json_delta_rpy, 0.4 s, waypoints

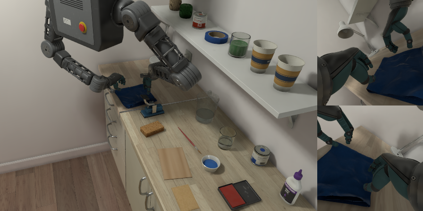R 306 -111 49, -2 2 -100, 59 81 0, 43, tips 15 18 124, 21 76 126, 4 76 125, -13 76 122. L 219 19 61, 55 7 -83, -82 -13 -55, 26, tips 15 -26 124, 21 -67 125, 4 -68 125, -13 -68 122. Base. Camera -846 -1006 958, 67 47 -57, 60 -80 6

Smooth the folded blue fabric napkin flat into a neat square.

{"right": {"position": {"x": 0.2, "y": 0.2, "z": 0.1}, "thumb": {"thumb_x": 0.1, "thumb_y": -0.4, "thumb_z": 0.0}, "index": {"index_x": 0.0, "index_y": -0.7, "index_z": 0.0}, "middle": {"middle_x": 0.6, "middle_y": 0.2, "middle_z": 0.2}, "ring": {"ring_x": 0.0, "ring_y": -0.5, "ring_z": 0.0}}, "left": {"position": {"x": 4.0, "y": 33.4, "z": -10.3}, "rotation": {"roll": -0.2, "pitch": 1.9, "yaw": -1.9}, "thumb": {"thumb_x": -0.2, "thumb_y": 0.0, "thumb_z": -0.2}, "index": {"index_x": 0.0, "index_y": -0.1, "index_z": 0.0}, "middle": {"middle_x": 0.0, "middle_y": -0.1, "middle_z": 0.0}, "ring": {"ring_x": 0.0, "ring_y": -0.1, "ring_z": 0.0}}}
